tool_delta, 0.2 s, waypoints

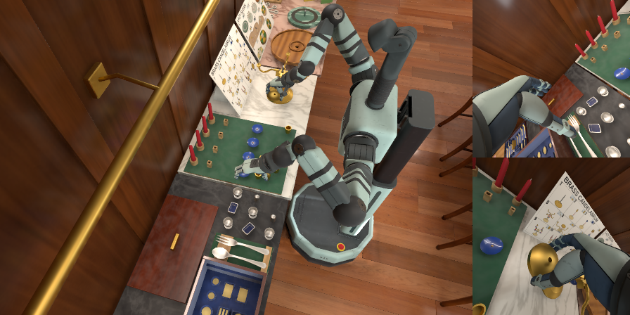R 161 1139 1125, 0 100 0, -74 1 67, 64, tips 13 2 105, 20 79 105, 5 79 105, -9 36 47. L 35 990 590, 0 100 0, 96 0 -27, 81, tips 13 10 103, 18 -89 104, 3 -89 105, -11 -90 102. Base. Camera 1344, -2 83 56, 100 2 0

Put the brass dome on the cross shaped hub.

R457535474499499508485t501519500i499488500m500492500r500500500 L500500500500500500500 B500500500
